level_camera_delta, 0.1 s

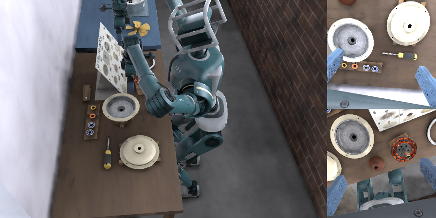R -177 910 1234, 0 100 0, 6 0 100, 110. L -109 960 972, 0 100 0, -4 0 -100, 110. Base. Camera 1371, 2 76 64, 100 -3 0

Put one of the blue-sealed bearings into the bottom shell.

R500500500 L483523499500492500500 B500500500
